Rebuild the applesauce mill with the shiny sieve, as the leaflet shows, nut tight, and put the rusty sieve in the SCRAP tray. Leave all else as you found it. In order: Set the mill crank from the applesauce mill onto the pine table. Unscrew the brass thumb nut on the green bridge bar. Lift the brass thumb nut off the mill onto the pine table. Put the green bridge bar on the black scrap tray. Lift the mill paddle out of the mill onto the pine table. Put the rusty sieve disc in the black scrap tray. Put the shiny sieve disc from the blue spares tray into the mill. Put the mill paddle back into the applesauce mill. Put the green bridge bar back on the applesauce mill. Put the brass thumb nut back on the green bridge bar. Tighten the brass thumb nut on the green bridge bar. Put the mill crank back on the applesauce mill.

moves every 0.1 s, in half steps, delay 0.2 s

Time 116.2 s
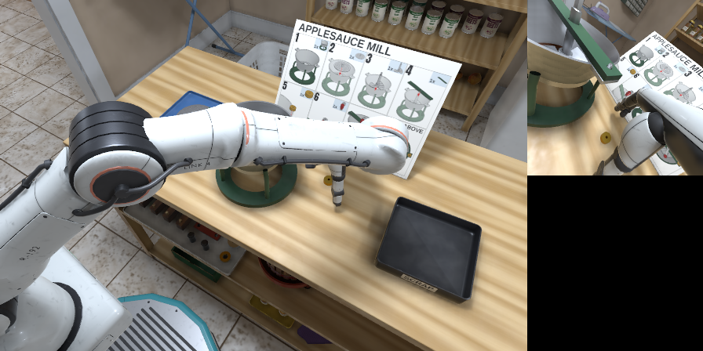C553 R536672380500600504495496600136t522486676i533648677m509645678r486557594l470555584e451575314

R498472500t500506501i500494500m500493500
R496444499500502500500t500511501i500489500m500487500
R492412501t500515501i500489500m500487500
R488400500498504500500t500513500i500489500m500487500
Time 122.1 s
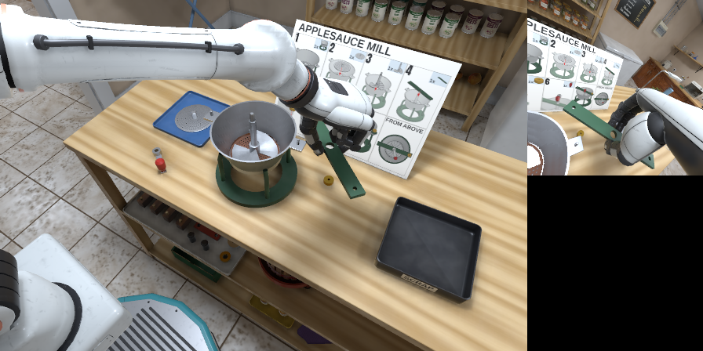C553 R530630363504600502597496524024t521544676i533589678m509589678r486560579l469560572e405541303

R576554451497546495500
R574556453497544495500
R572562453498542498500
R570564454498542498500
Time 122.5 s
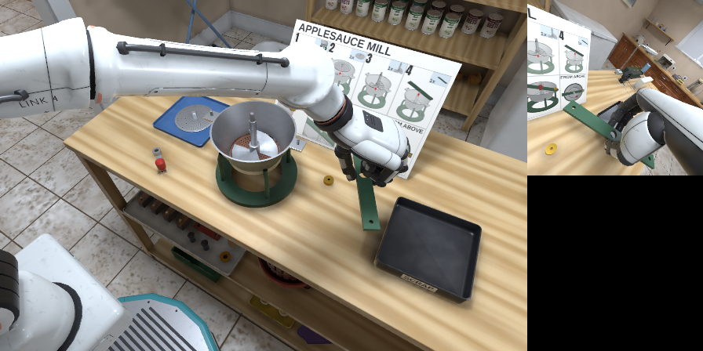C553 R547641352504600500599496489024t521544676i533589678m509589678r486560579l469560572e419547309

R563566457496540497500
R556568464496534497500
R538558476499524496500
R520544487499512496500
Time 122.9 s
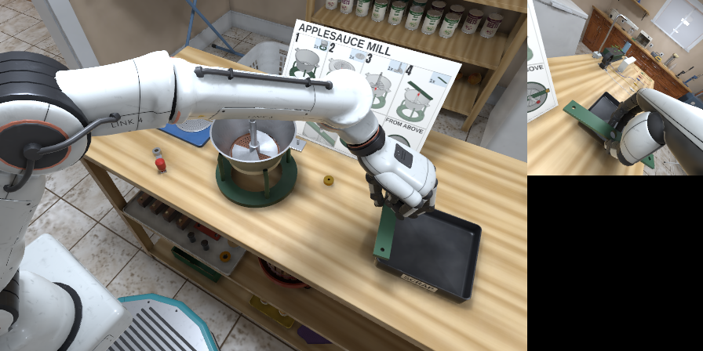C553 R562656343503600498591496460024t521544676i533589678m509589678r486560579l469560572e435558314

R505522495498504498500
R500506498
hold
hold
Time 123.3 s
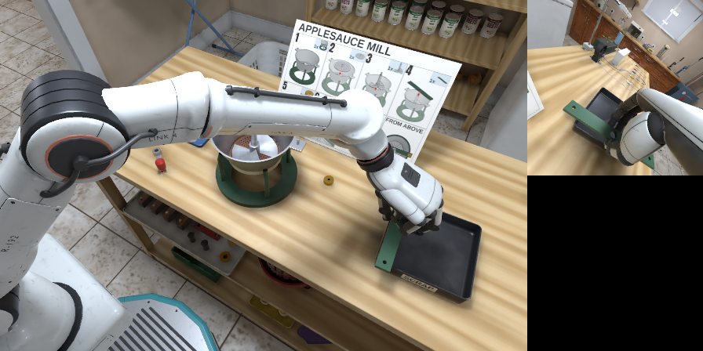C553 R566664340504600498588495452024t521544676i533589678m509589678r486560579l469560572e442566316

hold
hold
hold
R496496501
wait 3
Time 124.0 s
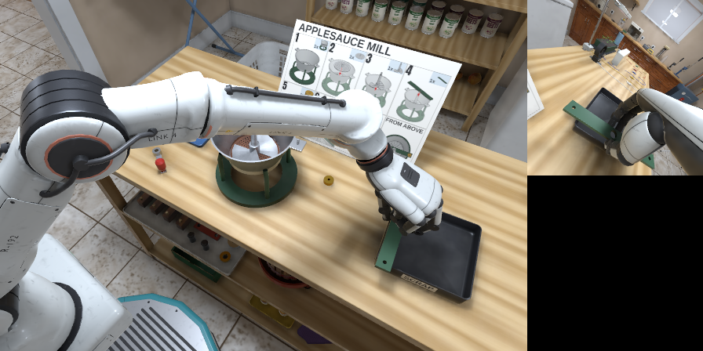C553 R566664340504600498588495452024t521544676i533589678m509589678r486560579l469560572e442566316

R499516496
R499534496502498498500
R499538496
R496526497
